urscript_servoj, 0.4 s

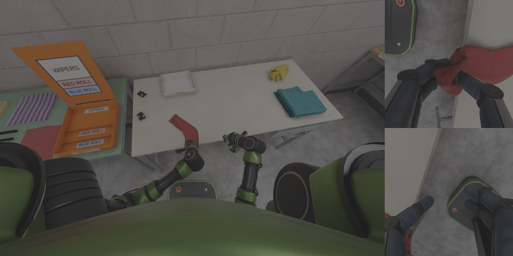R joints 15 -24 129 36 -75 123, 381 -231 882, 14 2 -99, -75 -65 -12, 43, tips 0 -30 145, 12 29 147, -12 29 147. L joints -56 -16 117 -48 -78 -115, 355 13 860, 23 4 -97, 96 16 23, 0, tips 0 8 146, 12 -6 147, -12 -6 148. Torso joints 658. Base. Head 0 62. Camera 95 0 1645, 47 0 -88, 0 -100 0
servoj([0.2683, -0.4108, 2.2478, 0.6324, -1.3092, 2.1425]) # right
rq_move(169) # right
set_thumb([0.000, -0.030, 0.145]) # right
set_index([0.012, 0.029, 0.147]) # right
set_middle([-0.012, 0.029, 0.147]) # right
servoj([-0.9706, -0.2756, 2.0503, -0.8406, -1.3653, -2.0012]) # left
rq_move(255) # left
set_thumb([0.000, 0.008, 0.146]) # left
set_index([0.012, -0.006, 0.147]) # left
set_middle([-0.012, -0.006, 0.148]) # left
set_torso([0.658])
set_base([0.000, 0.000, 0.0000])
set_head([-0.0001, 1.0817])

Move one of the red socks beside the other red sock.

rq_move(170) # right
set_thumb([0.000, -0.031, 0.145]) # right
set_middle([-0.012, 0.029, 0.146]) # right
servoj([-0.7223, -0.1348, 2.0227, -0.4649, -1.4847, -2.3049]) # left
set_thumb([0.000, -0.027, 0.123]) # left
set_index([0.012, 0.020, 0.131]) # left
set_middle([-0.012, 0.022, 0.131]) # left
